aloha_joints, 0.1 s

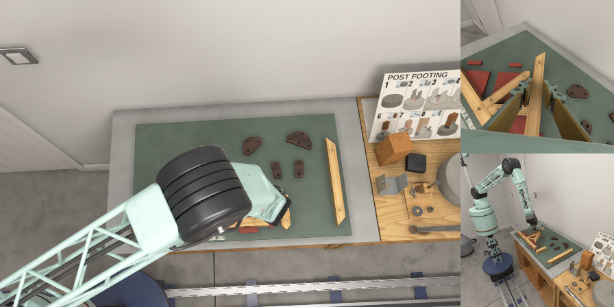R joints 67 64 103 -119 -45 18, 500 -559 126, 51 40 -76, 62 -78 0, 30. Torso joints 340. Base. Camera 131 -610 1408, 33 2 -94, -6 -100 -4
[1.164, 1.118, 1.790, -2.071, -0.790, 0.320, 0.17, 0.340, 0.000, 0.000, 0.000]

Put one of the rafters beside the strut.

[1.164, 1.145, 1.733, -2.172, -0.818, 0.343, 0.10, 0.340, 0.000, 0.000, 0.000]
